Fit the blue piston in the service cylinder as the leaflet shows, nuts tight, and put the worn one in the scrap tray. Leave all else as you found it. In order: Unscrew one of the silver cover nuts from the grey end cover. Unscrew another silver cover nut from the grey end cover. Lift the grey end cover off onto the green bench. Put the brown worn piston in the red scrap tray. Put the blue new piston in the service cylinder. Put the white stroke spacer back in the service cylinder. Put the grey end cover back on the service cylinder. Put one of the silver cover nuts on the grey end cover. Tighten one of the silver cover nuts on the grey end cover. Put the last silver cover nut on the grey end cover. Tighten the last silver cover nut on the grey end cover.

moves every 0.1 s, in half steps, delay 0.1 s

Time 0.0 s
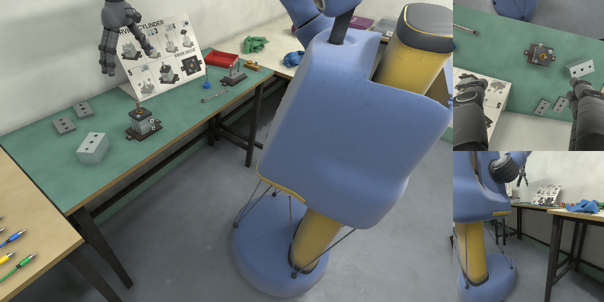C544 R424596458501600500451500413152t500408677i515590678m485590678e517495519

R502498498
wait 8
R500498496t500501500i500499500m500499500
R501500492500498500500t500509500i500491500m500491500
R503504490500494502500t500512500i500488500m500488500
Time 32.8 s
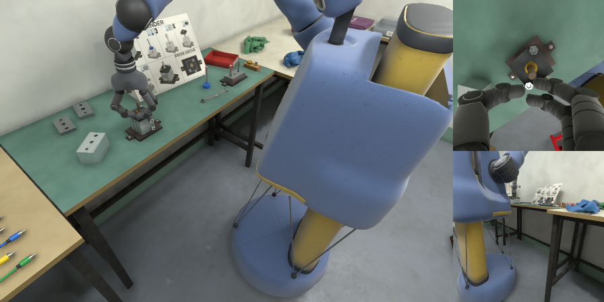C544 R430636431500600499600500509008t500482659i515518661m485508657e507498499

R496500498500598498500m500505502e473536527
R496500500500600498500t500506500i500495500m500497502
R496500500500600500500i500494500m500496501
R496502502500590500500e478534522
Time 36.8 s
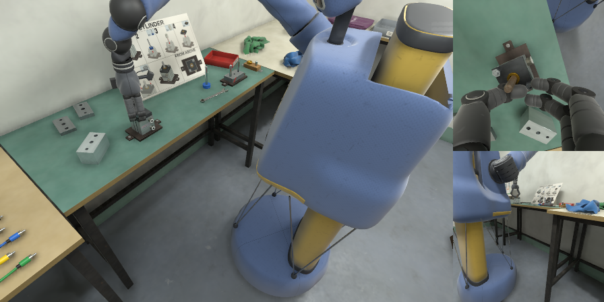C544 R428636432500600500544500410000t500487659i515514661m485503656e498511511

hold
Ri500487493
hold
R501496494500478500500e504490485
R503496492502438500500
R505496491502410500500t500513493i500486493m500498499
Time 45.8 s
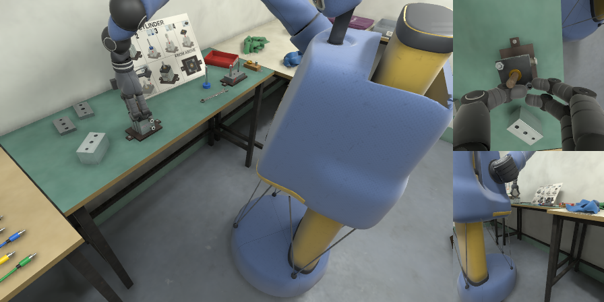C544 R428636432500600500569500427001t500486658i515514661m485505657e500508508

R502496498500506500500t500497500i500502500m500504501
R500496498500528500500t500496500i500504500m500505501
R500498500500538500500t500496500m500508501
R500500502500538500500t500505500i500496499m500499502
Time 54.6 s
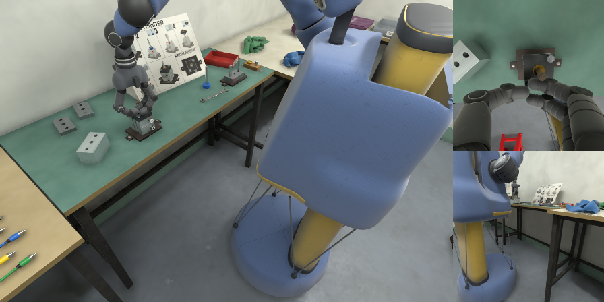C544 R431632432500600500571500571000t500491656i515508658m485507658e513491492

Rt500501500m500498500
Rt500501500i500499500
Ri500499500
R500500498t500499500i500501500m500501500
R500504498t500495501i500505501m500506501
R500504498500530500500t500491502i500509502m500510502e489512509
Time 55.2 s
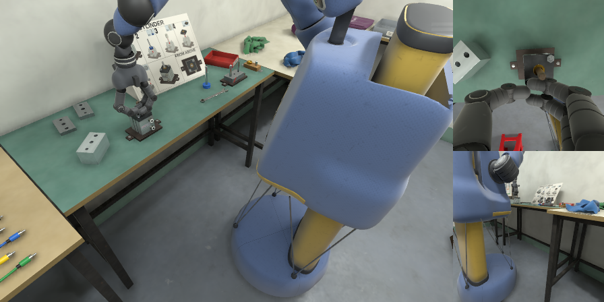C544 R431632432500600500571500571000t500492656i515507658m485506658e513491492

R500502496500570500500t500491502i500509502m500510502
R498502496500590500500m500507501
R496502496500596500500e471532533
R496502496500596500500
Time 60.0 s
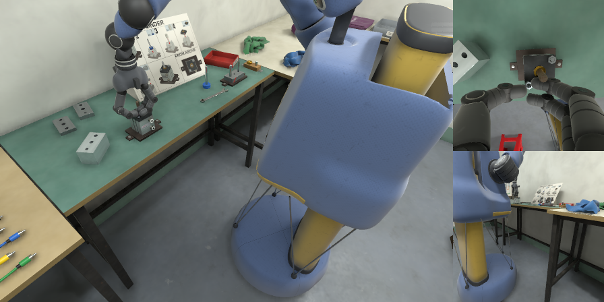C544 R431634432500600499570500571002t500486659i515514662m485507659e512491493

hold
hold
hold
hold
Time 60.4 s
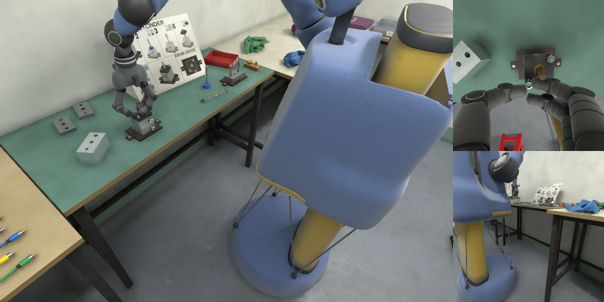C544 R431632432500600499570500571002t500486659i515514662m485507659e513491493

R503502488502506500500
R501508474502514500500
R501514458500526500500
R500522448500540500500e468528483
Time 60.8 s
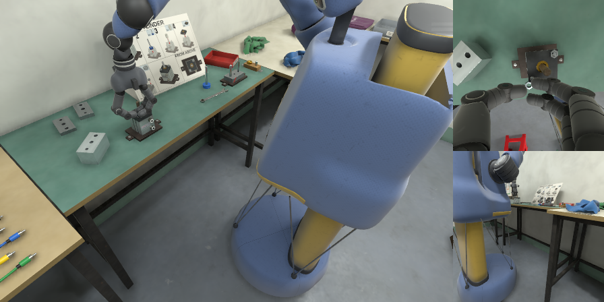C544 R431633428500600500576500565002t500486659i515514662m485507659e512492491

R502530443500554500500e460538480
R502540441500562500500e452548487
R501550454500556502500e449552491
R501558470500544502500e453552495
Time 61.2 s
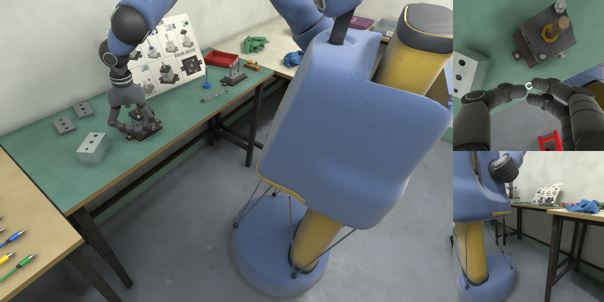C544 R431641416500600500596500529002t500486659i515514662m485507659e503500487

R502556482500526500500e463544496
R501548490500510500500e472534497
R502538496e478526500
R502532498t500504498i500492496e484522500
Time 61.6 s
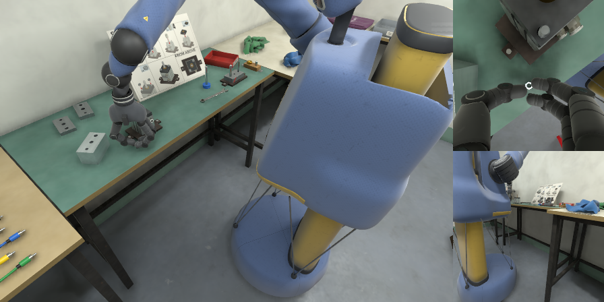C544 R431653413500600501599500512002t500486659i515514662m485507659e495509486

R502522498e488516501
R502514498t500503498i500494497e492512501
R502506500t500501499i500498499e496506502
Rt500499500i500501500m500501500e498504502
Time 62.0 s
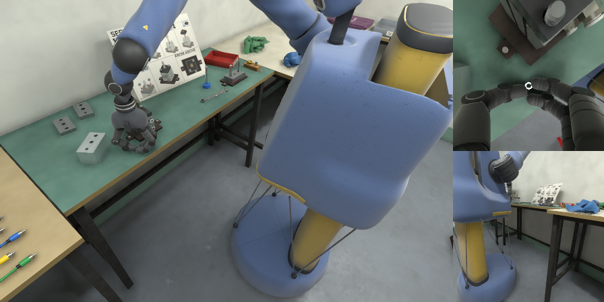C544 R431658412500600500599500512002t500486659i515513661m485507659e492512485

Rt500498500i500503500m500503500
Rt500496500i500504500m500504500
Rt500495500i500505500m500505500
Rt500494500i500508500m500510501
Rt500496500i500508500
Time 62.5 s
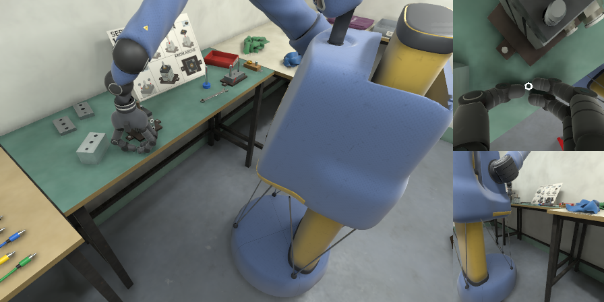C544 R431658412500600501599500512009t500482659i515516661m485511659e492512485

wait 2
Ri500501500
hold
Ri500499499
Rt500501500i500498500
Ri500497500
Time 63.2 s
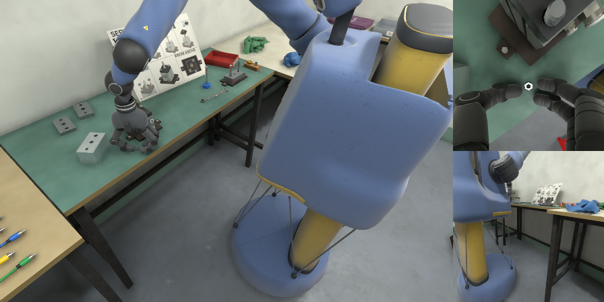C544 R431658412500600500599500512020t500478659i515522660m485519660e492512486

R502496500t500498499i500500501m500503500
R502484500t500498500i500501500
R502468500t500498500
R502450498
R504434498
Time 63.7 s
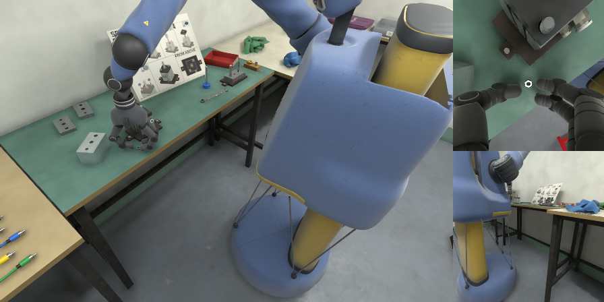C544 R431654412500600501599500512023t500477659i515522660m485522660e494511486

R508416495500502500500e535458504
R513408493e540452502
R534416482500504500500e538456502
R559436469500504498500e532466503
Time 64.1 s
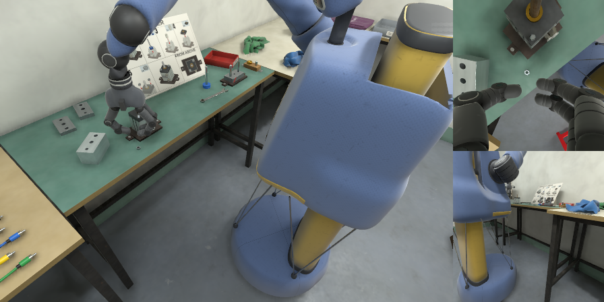C544 R433636411499600500599501511024t500476659i515522660m485522660e502501487

R576460460500504498500e526474501
R586474454500506498500e520480500
R593480452500506498500
R588480456500506498500
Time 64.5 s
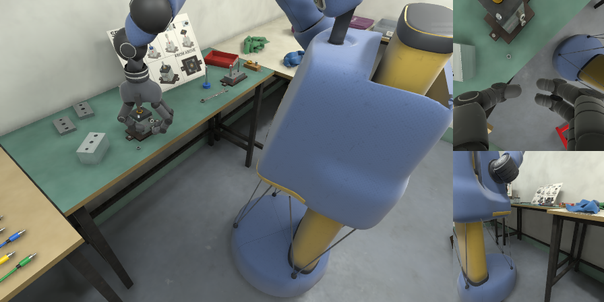C544 R450627402500600500600500507024t500476659i515522660m485522660e509494487

R568476477500508498500
R541468506500508498500
R499464542500508498500
R461464569500508498500e523488544
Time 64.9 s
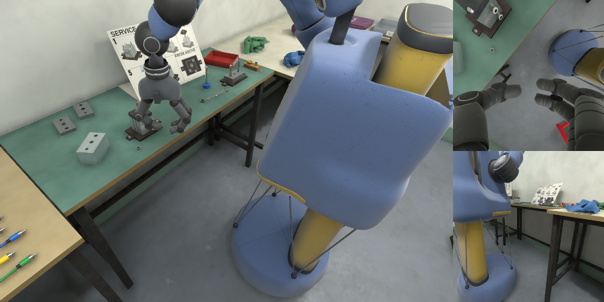C544 R463621400499600500600501501024t500476659i515522660m485522660e513490490

R444464580500508498500e523488544
R444464580500506500500
R446466578500506500500
R444466578502508500500
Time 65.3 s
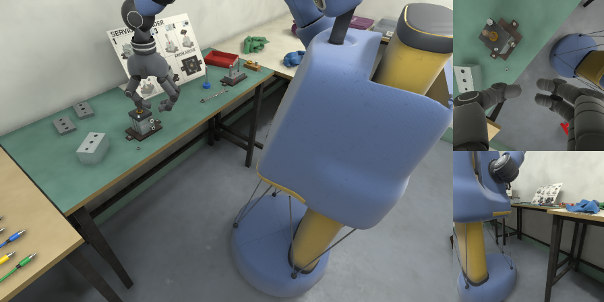C544 R451614418500600499600500496024t500476659i515522660m485522660e518488500

R444468578502508502500e516492520
R444466578502508502500e516492518
R446466578502506502500e512496515
R446476576502506502500e505500513
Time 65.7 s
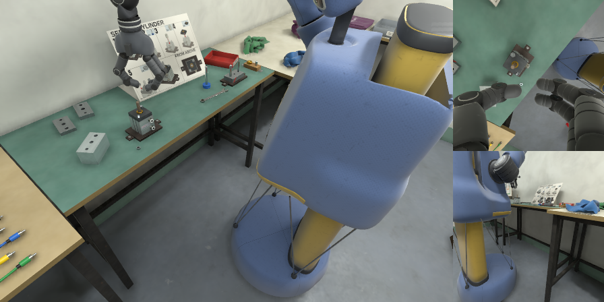C544 R438607436500600500599500490024t500476659i515522660m485522660e522486506

R455516563e486516516
R467562546502504500500e464532518
R481590524e454542517
R491592509500502502500e456544517
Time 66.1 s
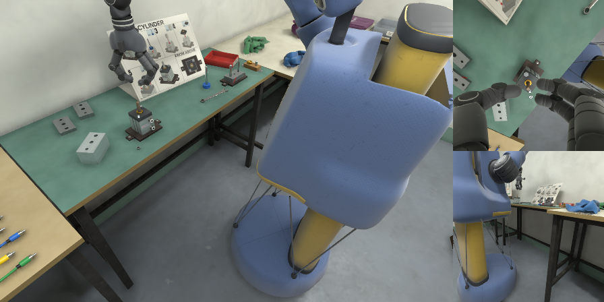C544 R429614449501600500599499487024t500476659i515522660m485522660e519490511

R498582502
R500566500
R502550498
R502536498502504500500t500505500i500496500m500496500
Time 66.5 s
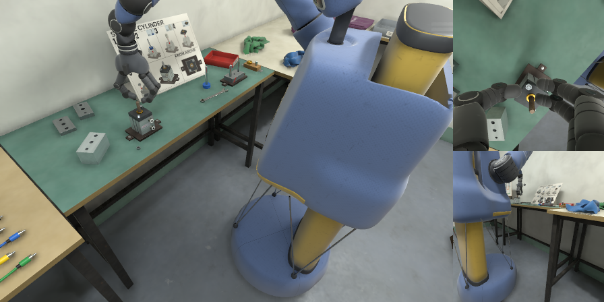C544 R428632450500600500599500486024t500476659i515522660m485522660e511498514

R502518498502522500500i500495500m500495500
R504508496500542502500i500495500e488520515
R504504498500550502500t500504498i500497498m500497499e488520519
R504504498500548500500t500501500i500497500m500497500
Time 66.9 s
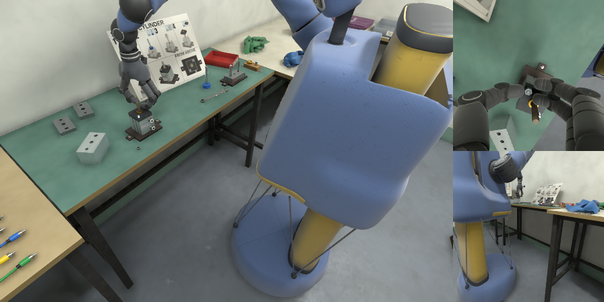C544 R429636450500600500594500465014t500481659i515518660m485518660e507502516

R502504496500530500500t500503500i500495500m500496500
Rt500503501i500496501m500496501
R502498496t500504500i500495500m500500501
Rt500504500i500495500m500501500
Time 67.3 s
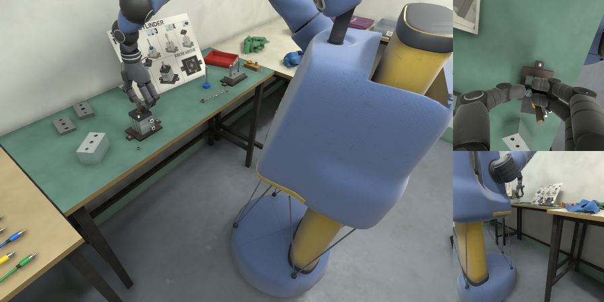C544 R429637450500600500586500448007t500484659i515513660m485515660e506505519

Rt500499500i500495500
Ri500495500
Rt500506496i500496497m500493497
Rt500514491i500491493m500488494
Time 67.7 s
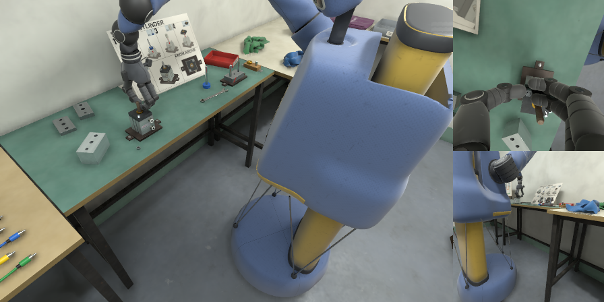C544 R429637450500600500586500449005t500485659i515508660m485516660e506505519

Rt500519488i500488492m500483492
Ri500491494m500483491
Rt500519487i500494497m500481490
Rt500519487m500480490
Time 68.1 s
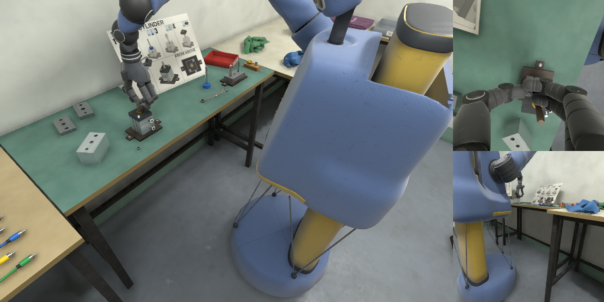C544 R429637450500600500586500448000t500487659i515500654m485516660e506505519

Ri500494498
Rt500519487i500494497m500479489
R502500496500494500500
R500500496500462500500e504490485
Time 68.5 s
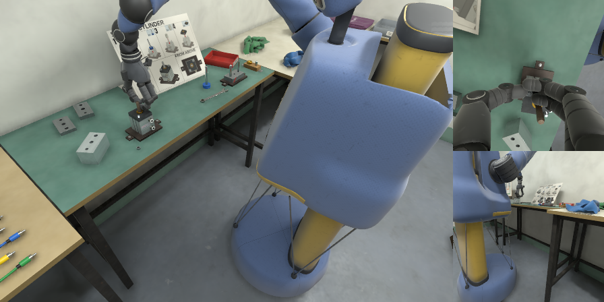C544 R429636450500600500586500449000t500487659i515499655m485516661e506505519

R498500496500430500500
R496500496502414500500
R496500496502412500500e510476463
R498500496502412500500
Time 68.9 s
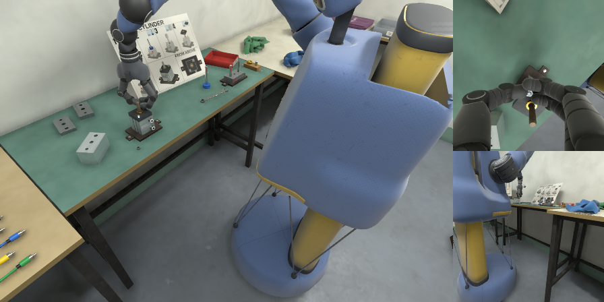C544 R428636450500600500600500498000t500488659i515499655m485516661e508501514

R498500496502412500500
R498500496500412500500e510478463
R500500496500412502500
R499500494500414502500
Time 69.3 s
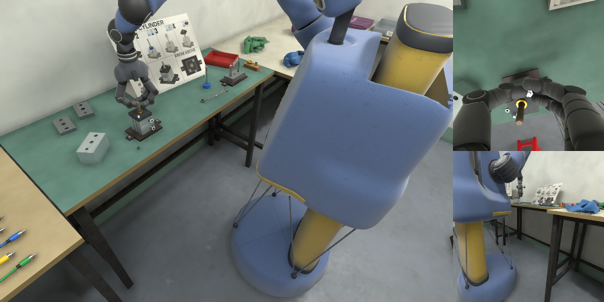C544 R426636450501600500579500561000t500488659i515499655m485516661e511496506

R500500496502418500500t500515490i500495497m500483492
R502500498502446500500t500505497i500498499m500494498
R502498500500484500500t500499500i500501500m500501500e497504506
R504498504498532502500t500498500i500502500m500502500
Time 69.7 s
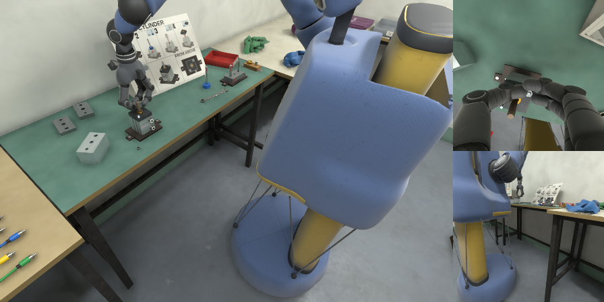C544 R426636449500600501542499591000t500487659i515499656m485516661e513492498

R507498505498570502500t500496500i500504500m500504500
R506498503500584500500t500494500i500512502m500506500
R506498501500586500500t500495499i500514503m500502499e482526534
R506498499500586500500t500498499i500512503m500498499
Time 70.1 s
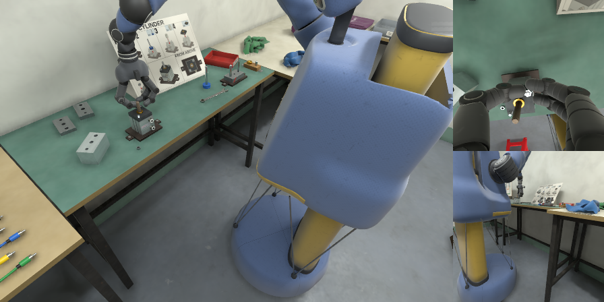C544 R427636450500600500582500557009t500482659i515507657m485520661e511496507

R506498497500588500500i500507502
R506500497500588498500i500504502e481532530
R506500497500588498500t500506500i500497501m500496500
R506500497500588500500i500496501m500495500
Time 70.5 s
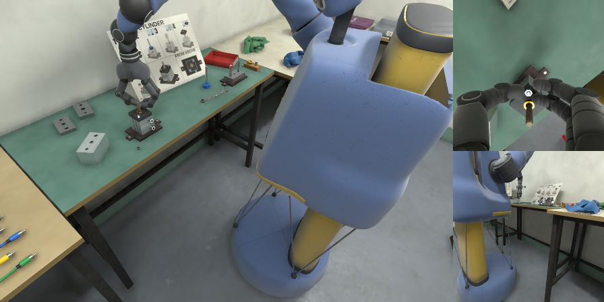C544 R428636450500600500600500494013t500481658i515516659m485517660e508501515

R506500495500580500500m500495500e482528524
R506500495502550500500t500504500i500495500m500495500
R502500496502516500500t500499500i500495500m500500499
Ri500495500
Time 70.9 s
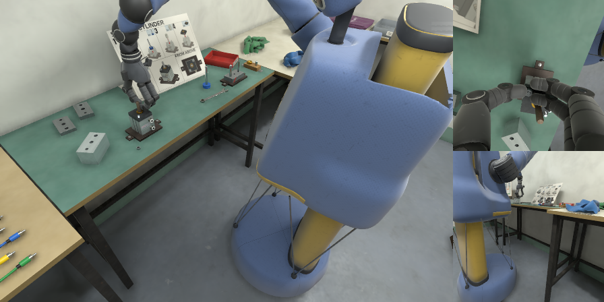C544 R429636450500600500586500448004t500486659i515511660m485514661e505506520

R500500498t500506495i500496497m500493496
Rt500513492i500492494m500488494
Rt500512493i500494495
R500498498500478500500t500510494i500497498m500489495
